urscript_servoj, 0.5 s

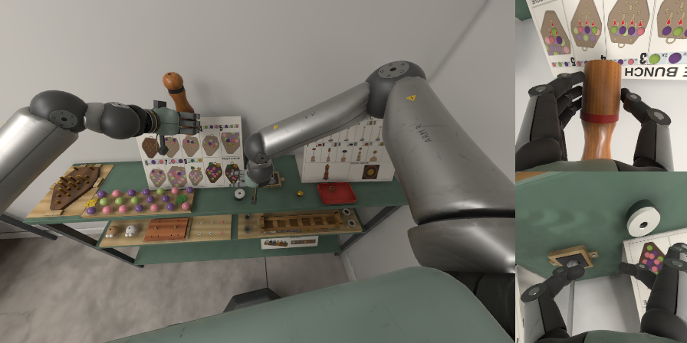R joints 103 20 -120 112 -64 -26 105, 554 -93 70, 47 -4 -88, 24 97 8, 46, tips 0 -32 130, 23 98 133, 0 31 132, -23 102 129. L joints 69 48 -53 111 -58 -30 13, 683 123 302, 75 -40 -53, 47 88 0, 52, tips 0 36 145, 23 -32 147, 0 -34 146, -23 -30 147. Torso joints 762. Base. Camera 132 -15 635, 64 -13 -76, -19 -98 0
servoj([1.7979, 0.3454, -2.1008, 1.9600, -1.1163, -0.4542, 1.8387]) # right
rq_move(162) # right
set_thumb([0.000, -0.032, 0.130]) # right
set_index([0.023, 0.098, 0.133]) # right
set_middle([0.000, 0.031, 0.132]) # right
set_ring([-0.023, 0.102, 0.129]) # right
servoj([1.2094, 0.8326, -0.9250, 1.9456, -1.0175, -0.5246, 0.2296]) # left
rq_move(151) # left
set_thumb([0.000, 0.036, 0.145]) # left
set_index([0.023, -0.032, 0.147]) # left
set_middle([0.000, -0.034, 0.146]) # left
set_ring([-0.023, -0.030, 0.147]) # left
set_torso([0.762])
set_base([0.000, 0.000, 0.0000])

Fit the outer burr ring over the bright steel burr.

servoj([1.7617, 0.2053, -2.0419, 1.9384, -1.1226, -0.4617, 1.8770]) # right
rq_move(151) # right
set_thumb([0.000, -0.036, 0.132]) # right
set_index([0.023, 0.103, 0.129]) # right
set_middle([0.000, 0.034, 0.133]) # right
servoj([1.2124, 0.8322, -0.9241, 1.9468, -1.0212, -0.5238, 0.2330]) # left
rq_move(181) # left
set_thumb([0.000, 0.008, 0.137]) # left
set_index([0.023, -0.017, 0.143]) # left
set_middle([0.000, -0.017, 0.142]) # left
set_ring([-0.023, -0.018, 0.144]) # left
set_base([0.000, 0.000, -0.0003])
